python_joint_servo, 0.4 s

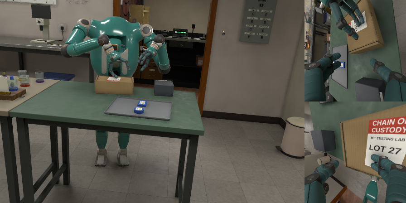R joints 68 29 -41 96 -107 82 -22, 475 51 937, 5 53 -85, -2 -85 -53, 76, tips 0 -48 145, 12 45 146, -12 45 146. L joints 34 29 7 127 56 -99 12, 471 175 988, 50 -52 -69, -70 23 -68, 70, tips 0 44 145, 12 -43 147, -12 -43 147. Torso joints 471. Base. Camera 2216 6 1334, -94 14 -32, 12 99 7
right.servo_j([1.179, 0.508, -0.719, 1.678, -1.872, 1.433, -0.388])
right.gripper.move(0.076)
right.move_thumb(0.000, -0.048, 0.145)
right.move_index(0.012, 0.045, 0.146)
right.move_middle(-0.012, 0.045, 0.146)
left.servo_j([0.591, 0.506, 0.115, 2.214, 0.986, -1.722, 0.212])
left.gripper.move(0.070)
left.move_thumb(0.000, 0.044, 0.145)
left.move_index(0.012, -0.043, 0.147)
left.move_middle(-0.012, -0.043, 0.147)
torso.move(0.471)
base.move(0.000, 0.000, 0.000)

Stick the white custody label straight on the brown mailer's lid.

right.servo_j([1.171, 0.508, -0.723, 1.675, -1.877, 1.426, -0.394])
right.gripper.move(0.081)
right.move_index(0.012, 0.051, 0.147)
right.move_middle(-0.012, 0.050, 0.147)
left.servo_j([0.593, 0.507, 0.116, 2.214, 0.987, -1.724, 0.214])
